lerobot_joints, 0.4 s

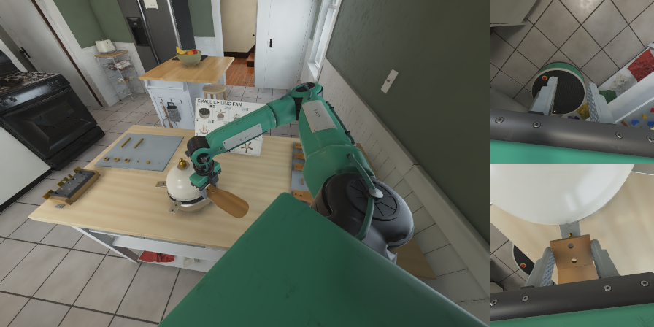R joints 91 55 -107 121 -98 75 57, 474 -246 138, 0 0 -100, 16 -99 0, 51. L joints 95 121 -81 131 97 -101 -99, 246 556 299, 0 1 -100, 94 -35 0, 42. Torso joints 744. Base. Head -47 45. Camera 108 -58 677, 48 -52 -71, -73 -68 0
{"right_j1.pos": 91.2, "right_j2.pos": 55.5, "right_j3.pos": -107.5, "right_j4.pos": 121.4, "right_j5.pos": -98.4, "right_j6.pos": 75.2, "right_j7.pos": 57.4, "right_grip.pos": 46, "left_j1.pos": 94.7, "left_j2.pos": 120.5, "left_j3.pos": -80.8, "left_j4.pos": 131.2, "left_j5.pos": 96.7, "left_j6.pos": -101.5, "left_j7.pos": -99.3, "left_grip.pos": 38, "t1.pos": 743.6, "forward.pos": 0.0, "left.pos": 0.0, "turn_left.pos": 0.0, "pan.pos": -47.0, "tilt.pos": 45.0}

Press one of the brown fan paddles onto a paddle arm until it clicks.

{"right_j1.pos": 90.0, "right_j2.pos": 54.9, "right_j3.pos": -107.9, "right_j4.pos": 120.7, "right_j5.pos": -99.3, "right_j6.pos": 74.8, "right_j7.pos": 57.6, "right_grip.pos": 37, "left_j1.pos": 94.7, "left_j2.pos": 120.5, "left_j3.pos": -80.8, "left_j4.pos": 131.2, "left_j5.pos": 96.6, "left_j6.pos": -101.5, "left_j7.pos": -99.3, "left_grip.pos": 38, "t1.pos": 743.6, "forward.pos": -0.1, "left.pos": -0.2, "turn_left.pos": 0.0, "pan.pos": -47.0, "tilt.pos": 45.0}
